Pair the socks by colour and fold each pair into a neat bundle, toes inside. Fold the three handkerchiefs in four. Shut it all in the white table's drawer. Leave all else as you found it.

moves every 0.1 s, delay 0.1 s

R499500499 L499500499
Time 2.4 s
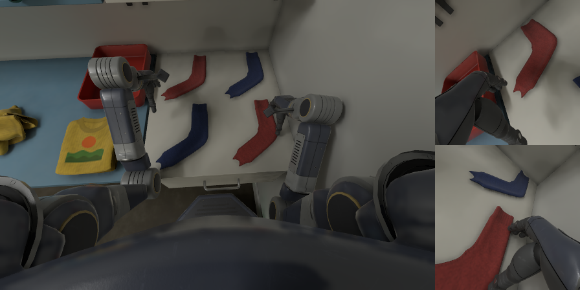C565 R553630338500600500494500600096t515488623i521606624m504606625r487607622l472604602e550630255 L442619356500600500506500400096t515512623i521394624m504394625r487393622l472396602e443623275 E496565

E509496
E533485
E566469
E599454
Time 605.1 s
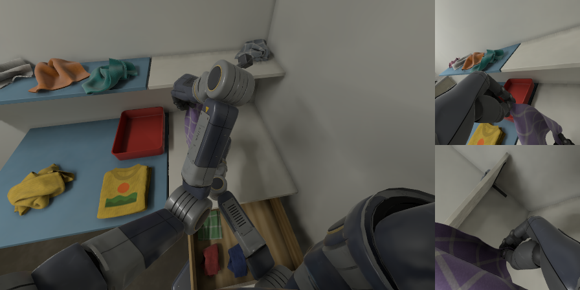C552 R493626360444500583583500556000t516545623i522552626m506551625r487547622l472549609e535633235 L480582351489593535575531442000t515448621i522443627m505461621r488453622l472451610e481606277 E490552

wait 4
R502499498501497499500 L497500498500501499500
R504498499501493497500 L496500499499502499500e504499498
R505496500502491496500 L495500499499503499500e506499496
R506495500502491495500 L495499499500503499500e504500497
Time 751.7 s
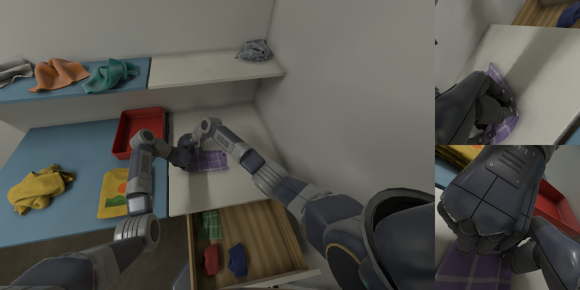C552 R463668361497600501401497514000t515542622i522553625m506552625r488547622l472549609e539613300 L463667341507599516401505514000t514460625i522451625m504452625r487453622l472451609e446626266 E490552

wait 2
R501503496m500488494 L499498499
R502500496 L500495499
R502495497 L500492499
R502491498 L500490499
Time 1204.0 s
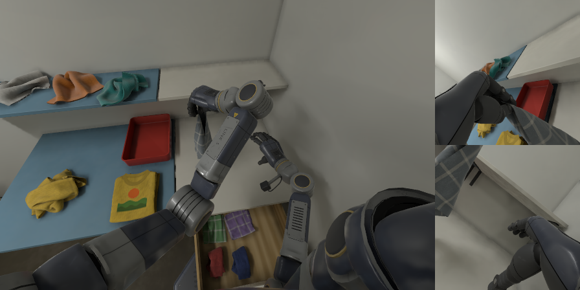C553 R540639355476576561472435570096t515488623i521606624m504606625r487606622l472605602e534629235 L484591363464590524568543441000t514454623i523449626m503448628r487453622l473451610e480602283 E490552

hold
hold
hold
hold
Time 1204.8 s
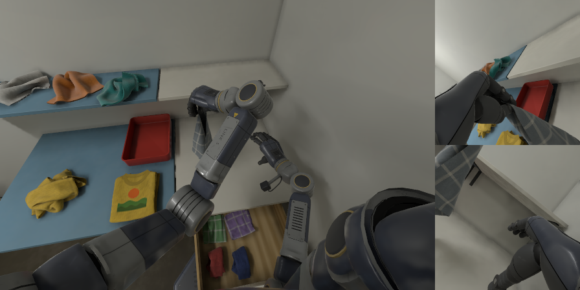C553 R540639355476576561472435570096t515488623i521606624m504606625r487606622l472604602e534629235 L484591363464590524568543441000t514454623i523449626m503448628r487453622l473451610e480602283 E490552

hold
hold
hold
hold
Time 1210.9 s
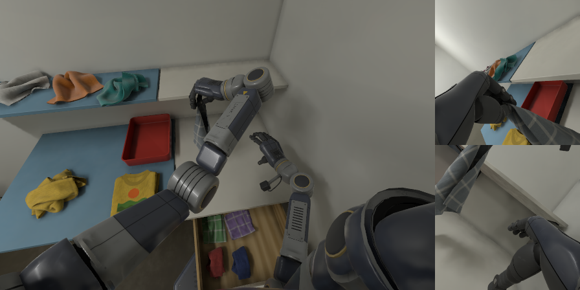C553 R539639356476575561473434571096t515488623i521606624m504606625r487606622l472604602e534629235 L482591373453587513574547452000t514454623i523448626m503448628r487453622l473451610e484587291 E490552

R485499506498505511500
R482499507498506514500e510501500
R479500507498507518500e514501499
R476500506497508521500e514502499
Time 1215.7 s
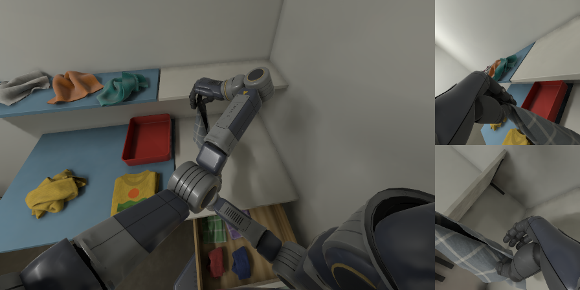C553 R491640364450500586586500550037t515521624i521573625m504573625r487574622l472576609e547632254 L483591373453587513574547452000t514454623i523448626m503448628r487453622l473451610e484587291 E490552

hold
hold
hold
hold
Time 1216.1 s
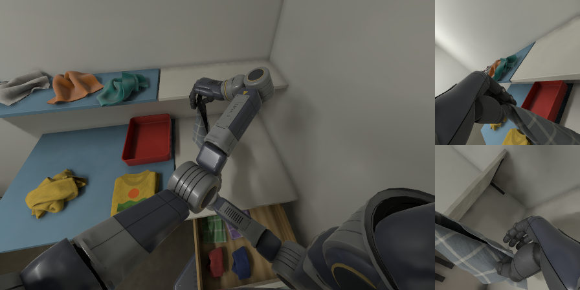C553 R491640364450500586586500550037t515521624i521573625m504573625r487574622l472576609e547632255 L483591373453587513574547452000t514454623i523448626m503448628r487453622l473451610e484587291 E490552

hold
Rt500505500i500495500m500495500r500495500l500495500
hold
Rt500505500i500495500r500495500l500495500
Rt500504500i500495500m500495500r500495500l500495500
Rt500504500i500495500m500495500r500495500l500495500
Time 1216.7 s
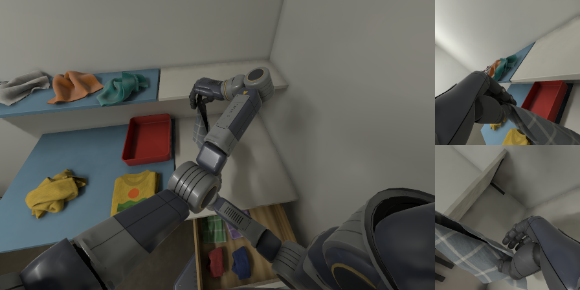C553 R491640364450500586586500550027t515526624i521568625m504568625r487569622l472571609e547632255 L483591373453587513574547452000t514454623i523448626m503448628r487453622l473451610e484587291 E490552

Rt500504500i500495500r500495500l500495500
Rt500504500i500495500m500495500r500494500l500495500
Rt500504500i500495500m500495500r500495500l500495500
Rt500504500i500495500m500495500r500494500l501495500
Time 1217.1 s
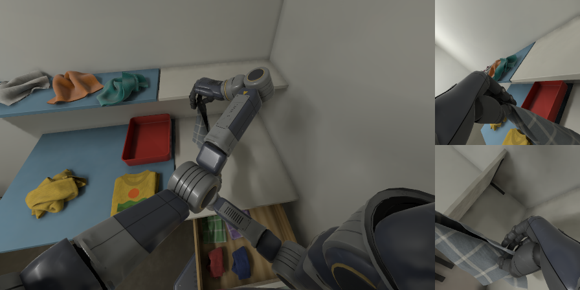C553 R491640364450500586586500550016t515531624i521562625m504562625r487562622l472564609e547632255 L483591373453587513574547452000t514454623i523448626m503448628r487453622l473451610e484587291 E490552

Rt500505500i500495500m500495500r500494500l501495500
Rt500505500i500495500m500495500r500494500l500495500
Rt500505500i500495500m500495500r500494500l500495500
Rt500505500i500494500m500495500r500494500l500495500
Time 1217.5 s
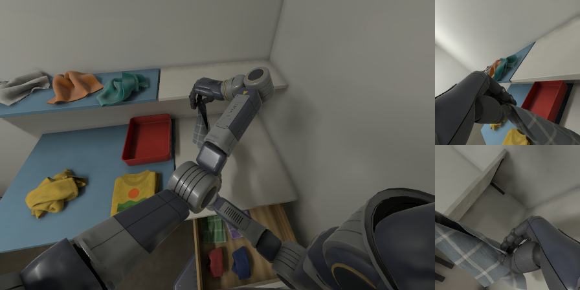C553 R491640364450500586586500550006t515536625i521557626m504556625r487555622l473559609e547632255 L483591373453587513574547452000t514454623i523448626m503448628r487453622l473451610e484587291 E490552

Rt499505500i500494500m500495500r500494500l500495500
Rt499505500i500494499m500495500r500495499l500495500
Rt500506499i500494498m500495499l500495500
Rt500506499i500497499m500497499
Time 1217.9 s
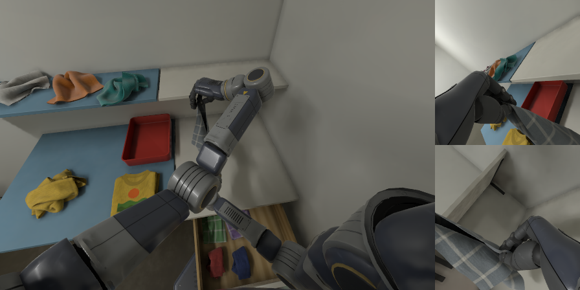C553 R491640364450500586586500550000t515539625i521551626m504551626r487548622l472552609e547632255 L483591373453587513574547452000t514454623i523448626m503448628r487453622l473451610e484587291 E490552

Rt502519493i499489496m500495497
Rt504533484i498481492m500491495
Rt506543474i497474487m501487492
hold
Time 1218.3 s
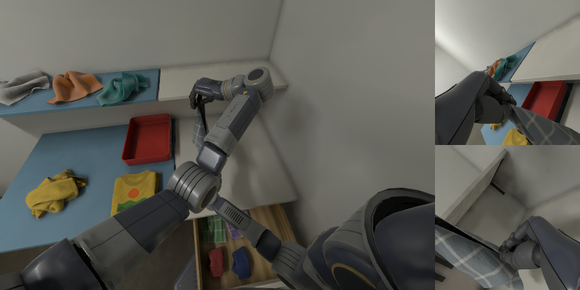C553 R491640364450500586586500550000t514542625i521550626m503550626r487547621l472549609e547632255 L483591373453587513574547452000t514454623i523448626m503448628r487453622l473451610e484587291 E490552

hold
Rt508540476
hold
R500500499
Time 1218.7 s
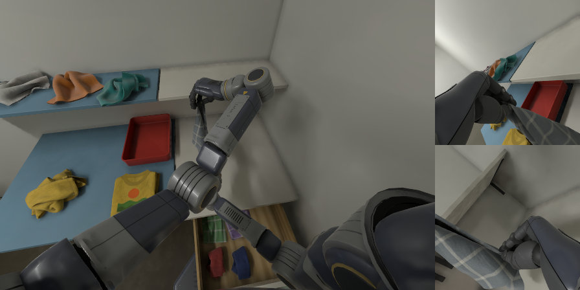C553 R491639364450500586586500550000t513543624i521549625m503550625r487547621l472549609e547632255 L483591373453587513574547452000t514454623i523448626m503448628r487453622l473451610e484587291 E490552

hold
hold
hold
hold
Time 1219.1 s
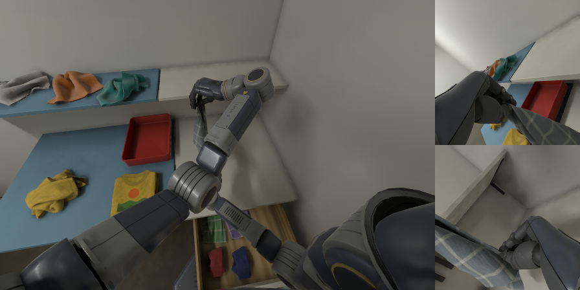C553 R491640364450500586586500550000t513543624i521549625m503550625r487547621l472549609e547632255 L483591373453587513574547452000t514454623i523448626m503448628r487453622l473451610e484587291 E490552

hold
hold
hold
hold
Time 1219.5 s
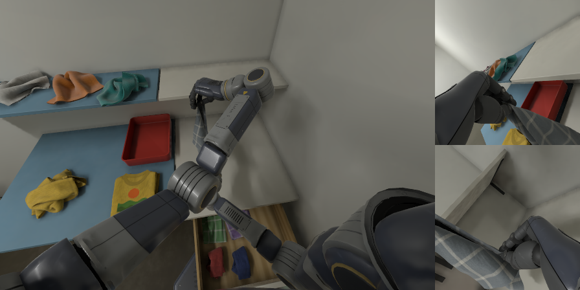C553 R491640364450500586586500550000t513543624i521549625m503550625r487547621l472549609e547632255 L483591373453587513574547452000t514454623i523448626m503448628r487453622l473451610e484587291 E490552

hold
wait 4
R501499499500499499500 L497499497500501499500
R504498499500497499500 L496499496500503498500
R506497499500497499500 L495500496500504498500
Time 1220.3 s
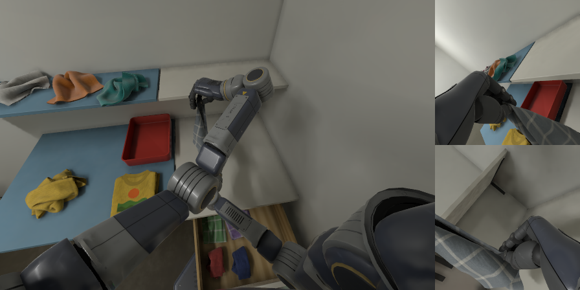C553 R491639364449501586586500551000t513543624i521549625m503550625r487547621l472549609e548632254 L482591372454588514574546451000t514454623i523448626m503448628r487453622l473451610e484588291 E490552

R506497499500497499500 L495500496500504498500
R506496499500496498500 L495500496500504497500
R507496500500496498500 L494501496500504497500
R506496500501496498500 L494500496500504497500
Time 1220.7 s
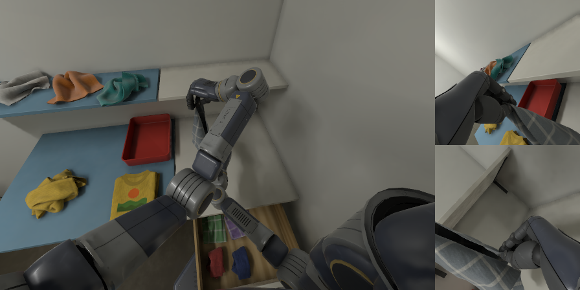C553 R494638364444502583583498556000t513543624i521549625m503550625r487547621l472549609e550632250 L481592372459590517572543446000t514454623i523448626m503448628r487453622l473451610e482593289 E490552

R506496500501495497500 L494500496500504497500
R506495500500494495500 L495500496500505497500
R507495500500495495500 L495501496500505497500e500506495
R507494500501495495500 L494501496500505497500
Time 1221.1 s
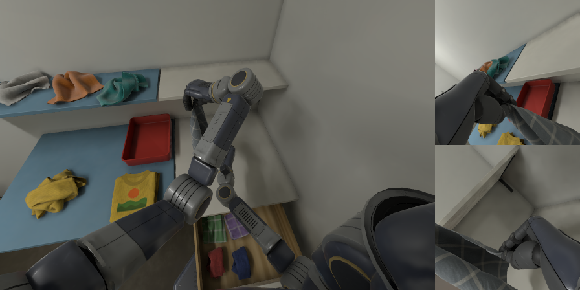C553 R497636365438505578578494562000t513543624i521549625m503550625r487547621l472549609e551631246 L479592371464591519570540441000t514453623i523449626m503447628r487453622l473451610e480597288 E490552

R506494499501494494500 L494501495500505497500
R507494500501494493500 L494501495500505497500
R507494500501494493500 L494501496500506496500
R506493500500494493500 L493501496500506496500
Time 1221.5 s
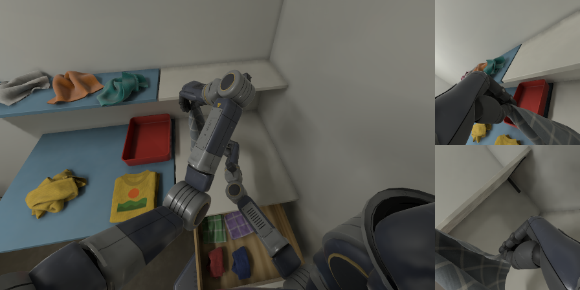C553 R500635365433510573572487568000t513543624i521549625m503550625r487547621l472549609e552631242 L477592370469593521567537436000t514453623i523449626m503447628r487453622l473451610e479601285 E490552

R506493500500494492500 L493502495500505497500
R506493500501493491500 L494502495500506497500
R506493500501494491500 L494502496500506496500
R504493500500495492500m502488494 L495502496500504497500
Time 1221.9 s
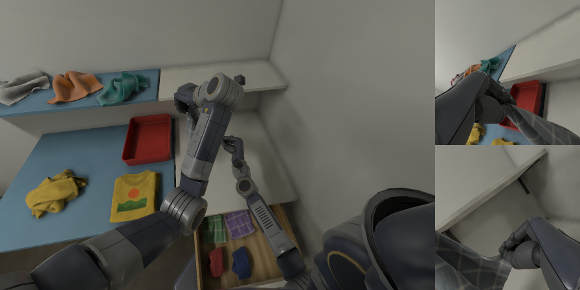C553 R503632365427518566563478575000t513544624i521549625m503550625r487547621l472549609e552630239 L475593369477594523563533430000t514453623i523449626m503447628r487453622l473451610e476605283 E490552

R502494500500496494500 L496502497500503498500
R501493500500496495500e488501501 L496501497500503498500
R500493500500496495500e483501501 L495501497500504497500
R503492501500496492500m497484491 L494502496500505497500
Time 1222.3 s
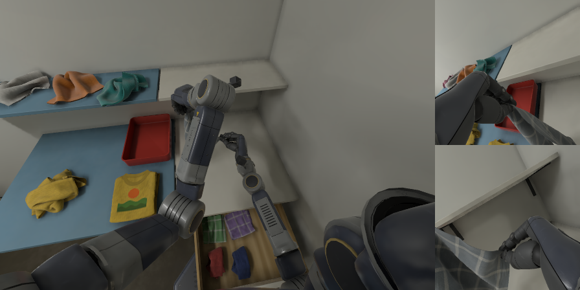C553 R505630365425526561554472579000t514543624i522549625m508553627r487547621l472549609e549630238 L474594368482595524560530426000t514453623i523449626m503447629r487453622l473451610e475607282 E490552

R504492501500495490500 L493503496500506496500
R505491501499494489500 L493503496500506496500
R504491500499494489500 L494504495500506496500
R504491500499494489500 L494504495500506496500
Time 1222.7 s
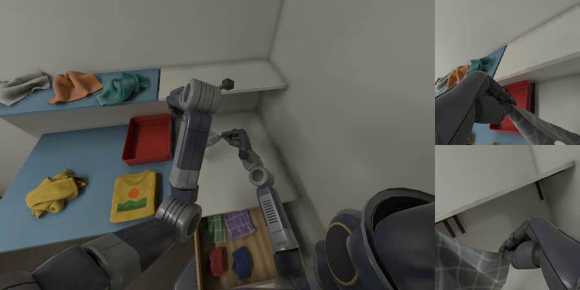C553 R506628366425536555544466583000t511544623i521549625m502553627r487547621l472549609e545630239 L472595367489596525555527421000t514453623i523449626m503447629r487453622l473451610e473609281 E490552

R503490501499495489500 L493504495500506496500
R502490501499495489500 L493504496500506496500
R501492500498495490500 L493504496500505497500
R501495499 L496502497500503498500
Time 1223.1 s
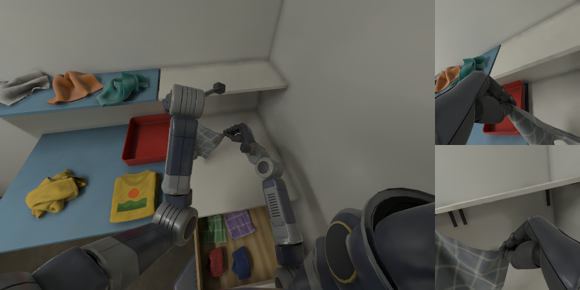C553 R508624366428552547529462587000t511545623i521549625m502553627r487547621l472549609e546631244 L469598365498597525549523416000t513453623i523449626m503447629r487453622l473451610e470612279 E490552

R500498499t510538477
hold
hold
hold
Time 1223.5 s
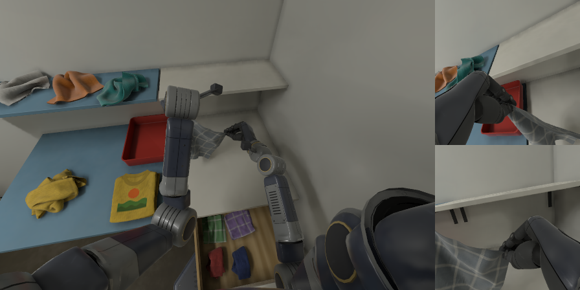C553 R509623366429554545527462588000t511545623i521549625m502553627r487547621l472549609e546631246 L469598365500597525547523415000t513453623i523449626m503447629r487453622l473451610e470613278 E490552

hold
R499500499500500499500
hold
hold
